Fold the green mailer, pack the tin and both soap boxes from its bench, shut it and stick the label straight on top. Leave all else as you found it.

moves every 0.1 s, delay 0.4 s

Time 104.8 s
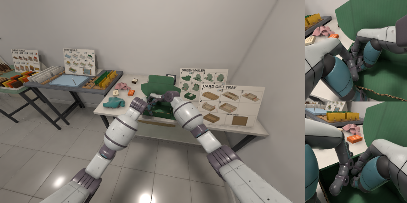C542 R492652411453588493458484589007t522545653i530572655m505571654e581624292 L492648398532593519538506408068t520497654i529460621m505358653e423643274 E504542

Ri501508502m500503503 Lm503514503
Lm502513503
R499514498m499504504 L505498500m500513503
L502481500m500513503
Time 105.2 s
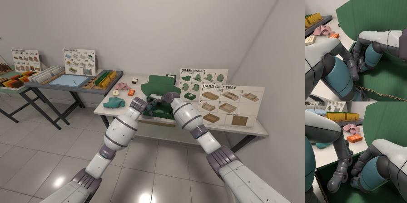C541 R492653412452588495458483589005t522545653i530570654m506569652e581625292 L491648398532593519538506408067t520497654i529460621m508359653e424643274 E504542

Ri500508502m499505504 L499463500500503500500
R499512499t499499500m499505505 L497465501499507504500m503509502
R499511499t499500500m499505505 L496481502498512508500m506502501
L492494503497515510500m502492498
Rm499505504 L491499504496515510500m499490498
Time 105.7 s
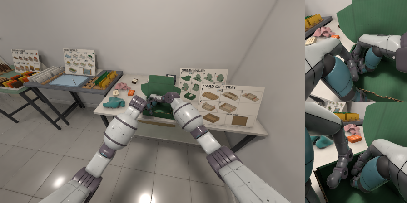C541 R491653412452588495458482589005t522545653i530571655m506570653e581625292 L491640398533593519537506407065t520497654i529460621m503365655e424642277 E504542

L493500503497510506500
R499511499m499506504 L498500502499504502500m498497499
Ri501506501 Lm499499499
Ri501505501m499506504
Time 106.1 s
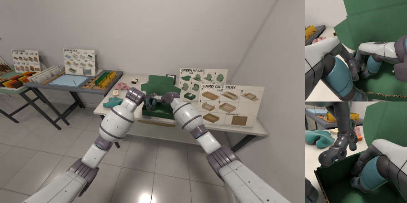C541 R491652412453588495458483589006t521545653i530572655m506570654e581625292 L488635398522597510518506402065t520497654i529460621m508362654e417635285 E504542

R499511500m499506504
L497501502499504502500
Ri501504501m499507504 L494501503497509506500
L492501503496513509500
